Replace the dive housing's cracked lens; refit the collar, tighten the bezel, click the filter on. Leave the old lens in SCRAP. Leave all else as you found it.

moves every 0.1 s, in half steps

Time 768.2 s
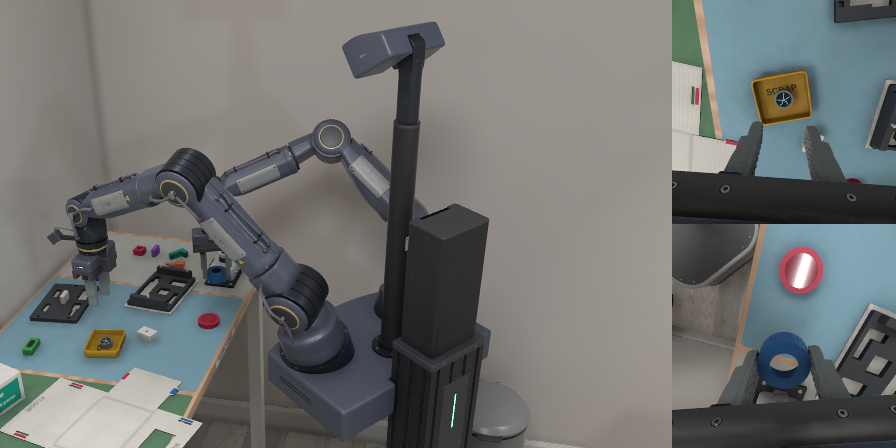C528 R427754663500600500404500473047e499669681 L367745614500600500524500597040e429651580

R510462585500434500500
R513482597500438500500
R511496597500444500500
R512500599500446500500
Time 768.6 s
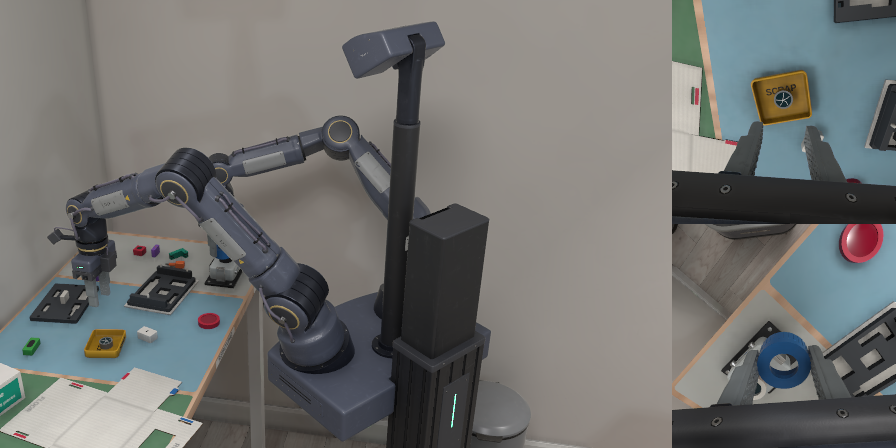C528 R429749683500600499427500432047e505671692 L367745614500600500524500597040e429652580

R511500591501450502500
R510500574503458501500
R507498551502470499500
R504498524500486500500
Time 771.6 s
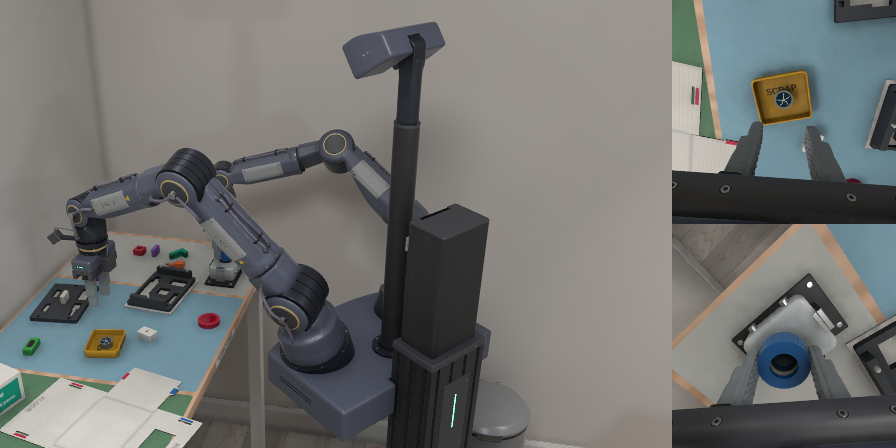C528 R427762702500600500424500435047e503683699 L367745614500600500524500597040e429652580

R503504501500606500500
R503504501500610500500
R504504500500610500500
R504502500500608500500
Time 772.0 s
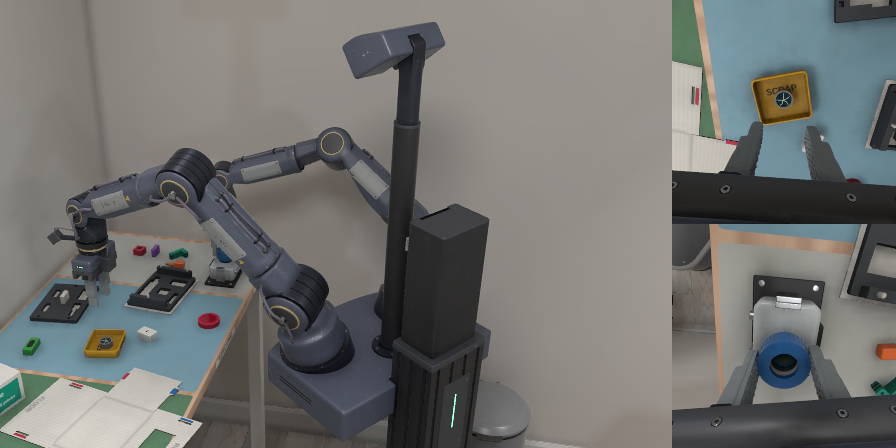C528 R427762702500600500400500508047e502679695 L367745614500600500524500597040e429652580

R504502500500608500500
R504504500500608500500
R504504500500606500500
R504504500500610500500
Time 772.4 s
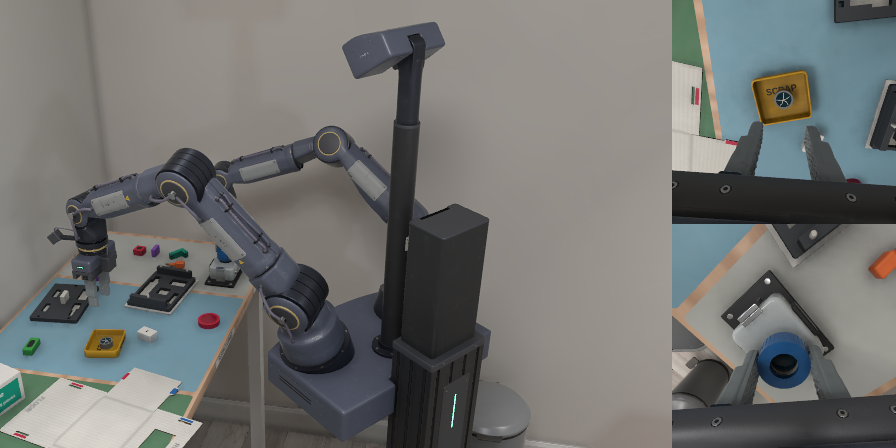C528 R427762702500600500437500578047e500677691 L367745614500600500524500597040e430652580

R504504500500608500500
R504502500500608500500
R504502500500608500500e492496486
R504504500500610500500
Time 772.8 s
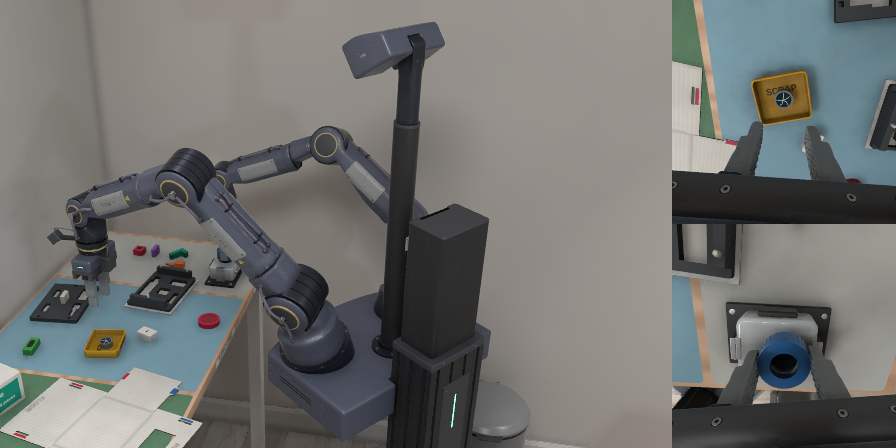C528 R427763702500600500512500599047e499675687 L367745614500600500524500597040e430652580

R504504500500606500500
R504504498500608500500
R504504498500610500500
R504504498500608500500
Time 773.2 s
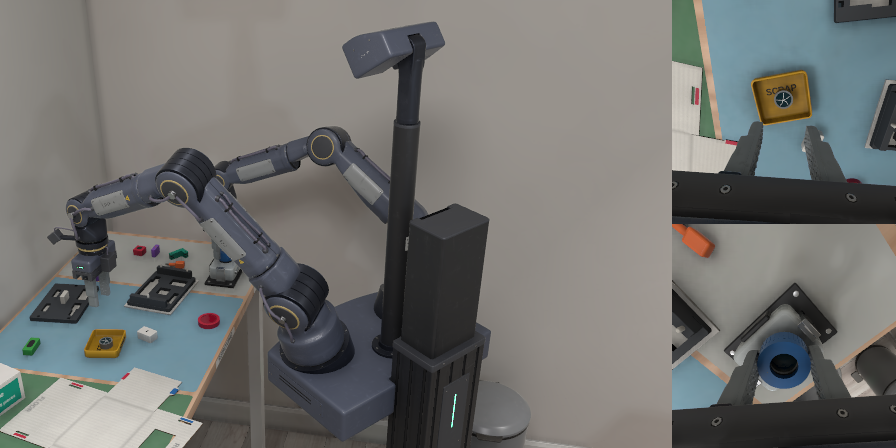C528 R427763702500600500580500561047e497673683 L367745614500600500524500597040e429652580

R504504498500608500500
R504504498498606501500
R504504498498610501500
R504504498500608500500
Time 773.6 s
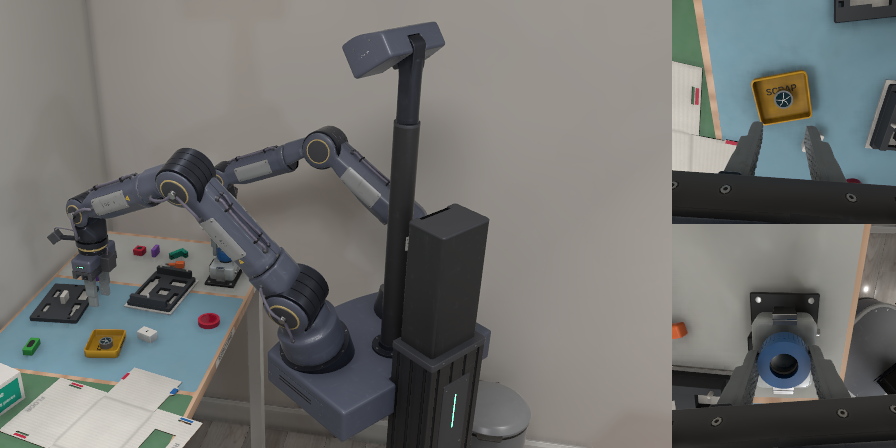C528 R427763702500600500599500484047e495672677 L367745614500600500524500597040e429652580

R504504498500606500500
R504502498500610500500
R504504498500610500500
R504504498500606500500
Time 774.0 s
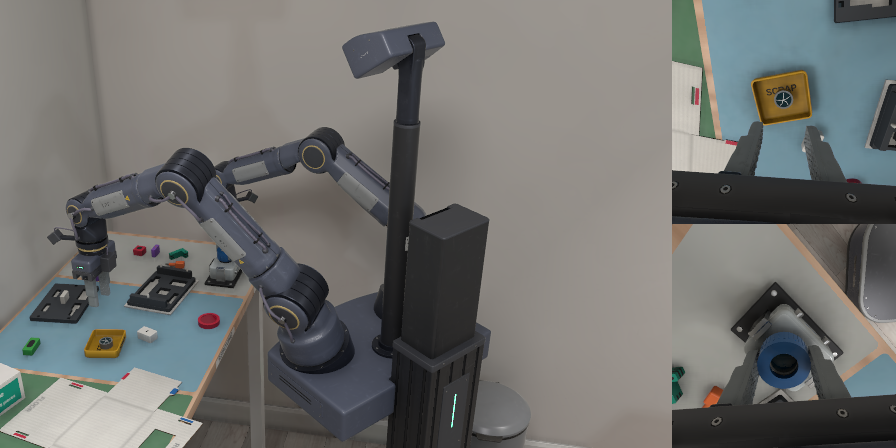C528 R427763702500600500558500418047e492672672 L367745614500600500524500597040e429652580

R504504498500608500500
R504504498500606500500
R502502499500586500500
R502504499500564500511
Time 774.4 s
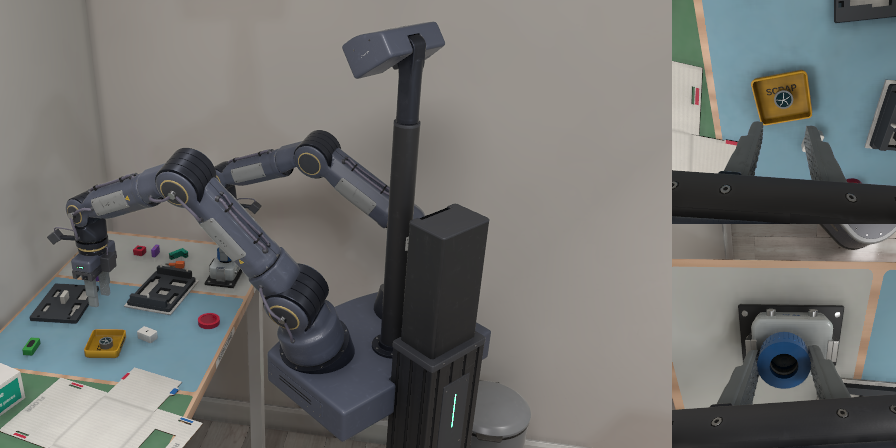C528 R427763702500600500487500401047e490673667 L367745614500600500524500597040e429652580

R502502499500538500500
R502502499500520500500
R502502499500508500500
R504500498
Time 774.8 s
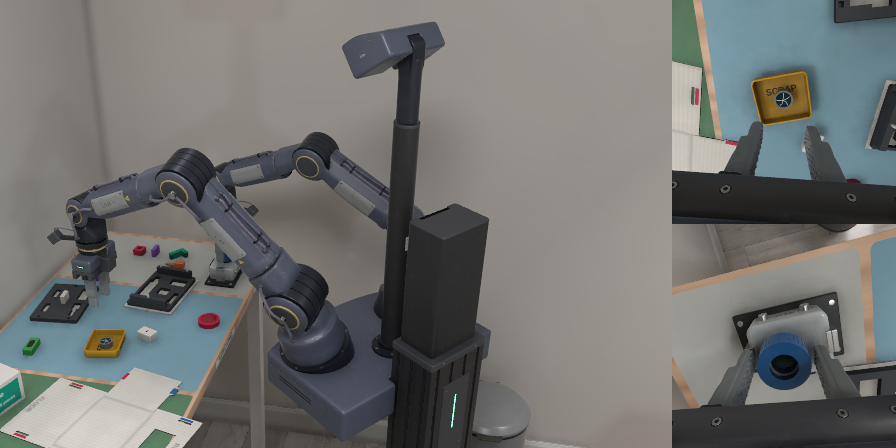C528 R427763702500600500469500405058e489673666 L367745614500600500524500597040e429652580

hold
hold
hold
hold
R503498501500474500500
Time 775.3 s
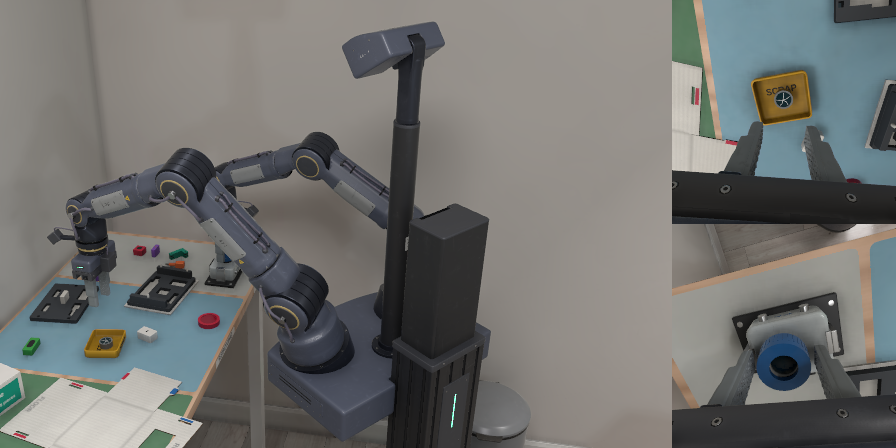C528 R427763702500600500469500405058e489673666 L367745614500600500524500597040e430652580

R503496501500444500500
R503496501500418500500
R502498499500404500500
R502498499500396500500
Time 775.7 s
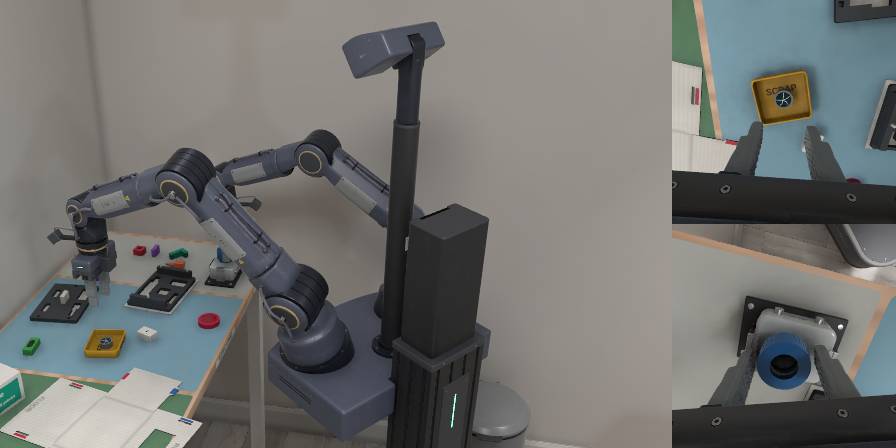C528 R427763702500600500525500403058e491672669 L367745614500600500524500597040e430652580

R502498499500394500500
R504498500498396501500
R504498500498394501500
R503500501501394502500
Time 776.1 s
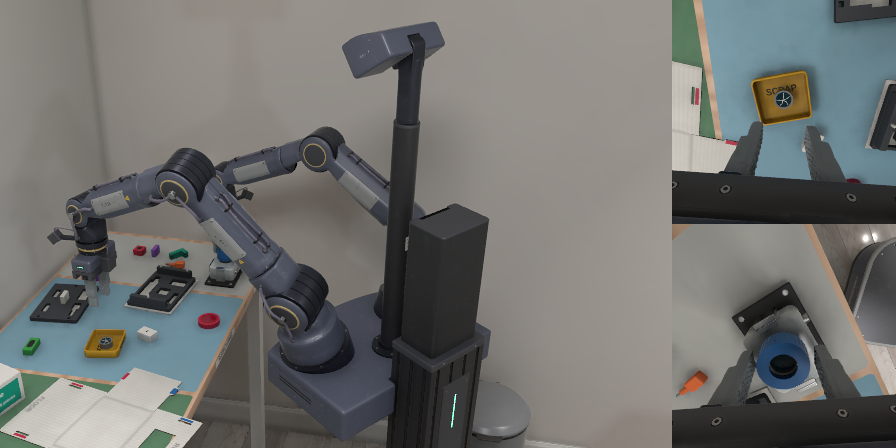C528 R427763702500600500587500451058e494672675 L367745614500600500524500597040e430652580

R502500499501394502500
R502498499500394500500
R502498499500396500500
R502498499500394500500
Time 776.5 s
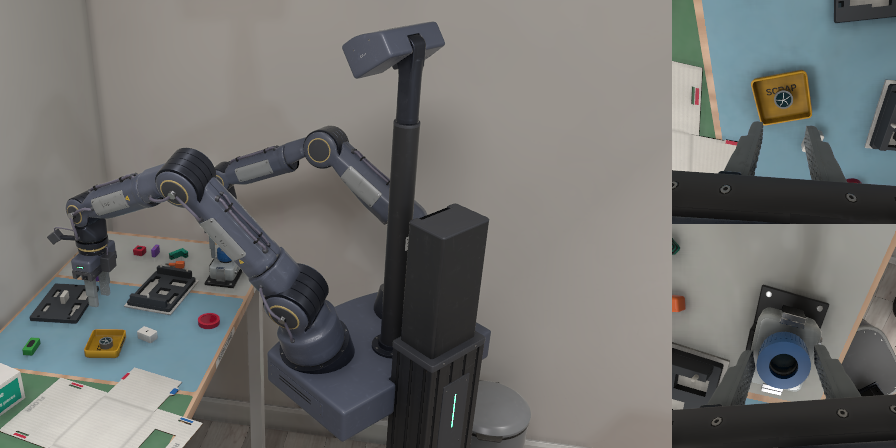C528 R427763702500600500596500529058e496672680 L367745614500600500524500597040e429652580

R504498500500396500500
R504498500500394500500
R504498498500394500500
R502500499500392500500
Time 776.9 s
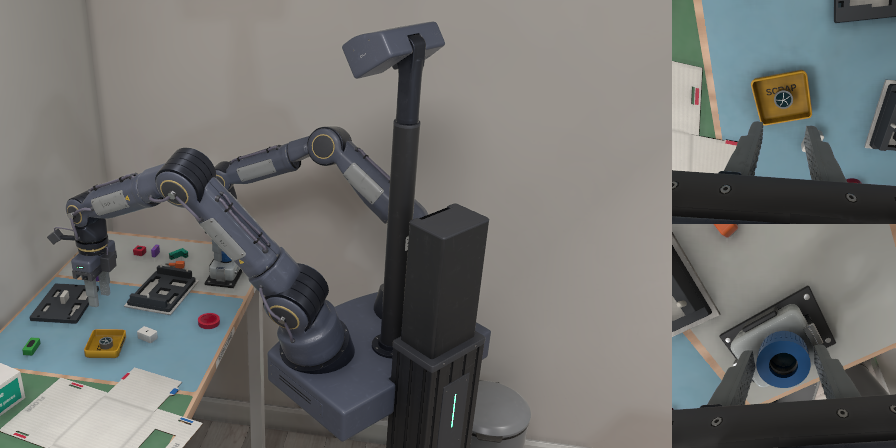C528 R427763702500600500546500589058e498674685 L367745614500600500524500597040e429652580

R502500499500394500500
R503500501500394500500
R502498499500394500500
R502498499501396502500e509514527
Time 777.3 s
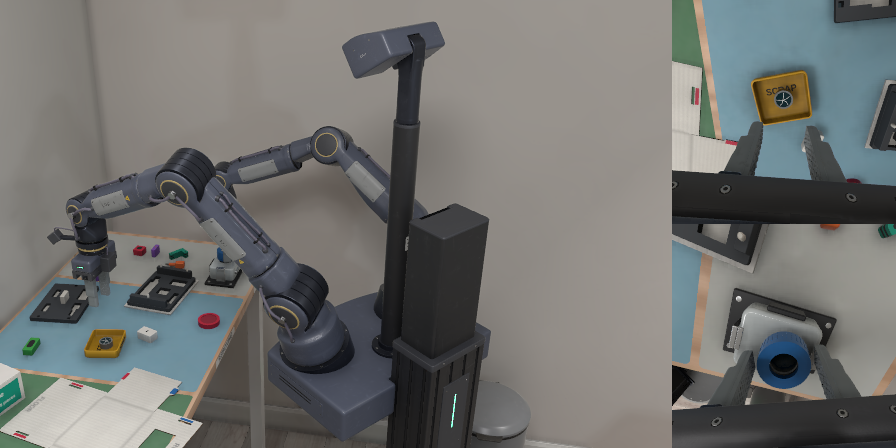C528 R427763702500600500468500595058e499676689 L367745614500600500524500597040e429652580

R502498499501394502500
R504498500500392500500
R504498498500392500500
R502498499500394500500
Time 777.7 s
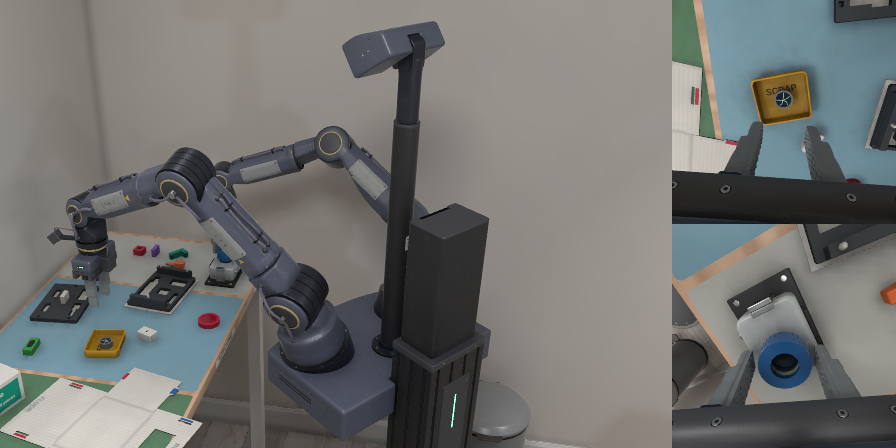C528 R427763702500600500409500542058e501678694 L367745614500600500524500597040e429651580

R503500501500396500500
R502500499500392500500
R504498498500392500500
R502498499501394502500
